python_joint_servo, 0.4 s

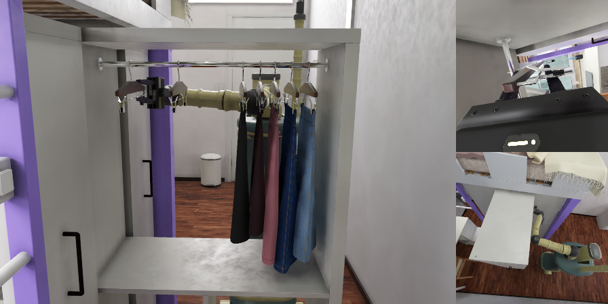R joints 6 90 -93 98 7 -83 6, 614 -463 1313, 93 -34 14, 16 1 -99, 49. Torso joints 853. Camera 1953 -124 1381, -98 -3 -20, -3 100 1
arm.servo_j([0.099, 1.571, -1.625, 1.708, 0.129, -1.449, 0.105])
arm.gripper.move(0.049)
torso.move(0.853)

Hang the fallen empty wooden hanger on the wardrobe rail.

arm.servo_j([0.099, 1.571, -1.624, 1.705, 0.130, -1.446, 0.104])
arm.gripper.move(0.080)
